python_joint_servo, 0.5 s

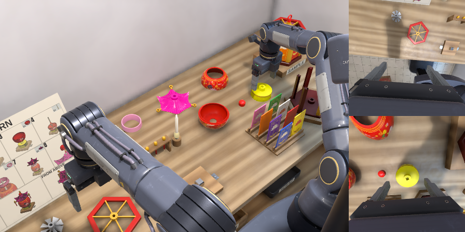R joints 27 53 -2 53 -18 65 -22, 565 -494 77, 0 0 -100, 0 -100 0, 94. L joints -17 1 -20 95 -20 84 -1, 377 320 340, 0 0 -100, 0 -100 0, 110. Torso joints 530. Base. Camera -161 541 1160, 53 -44 -72, -64 -77 -1
right.servo_j([0.474, 0.923, -0.034, 0.924, -0.308, 1.143, -0.386])
right.gripper.move(0.094)
left.servo_j([-0.301, 0.016, -0.353, 1.657, -0.347, 1.458, -0.015])
left.gripper.move(0.110)
torso.move(0.530)
base.move(0.000, 0.000, 0.000)

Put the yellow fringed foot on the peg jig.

right.servo_j([0.494, 0.993, -0.038, 0.906, -0.308, 1.085, -0.389])
left.servo_j([-0.302, 0.014, -0.352, 1.656, -0.348, 1.461, -0.013])
